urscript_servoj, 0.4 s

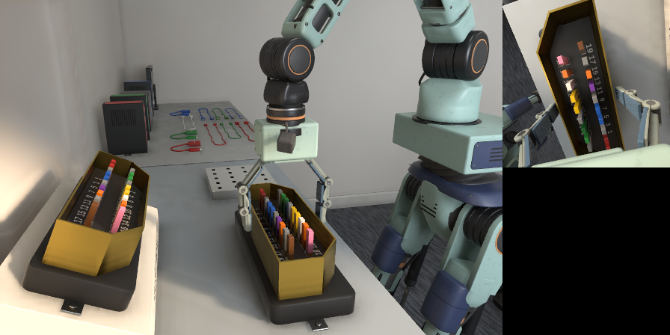R joints -26 38 -5 104 5 39 -70, 484 192 81, 0 0 -100, 100 -1 0, 122. Torso joints 426. Base. Camera 675 810 394, -20 -93 -31, -98 21 -1
servoj([-0.4589, 0.6644, -0.0793, 1.8066, 0.0852, 0.6764, -1.2284])
rq_move(29)
set_torso([0.426])
set_base([0.000, 0.000, 0.0000])

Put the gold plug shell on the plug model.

servoj([-0.4839, 0.5620, -0.1097, 1.7957, 0.0881, 0.7903, -1.2294])
set_base([0.000, 0.000, -0.0001])
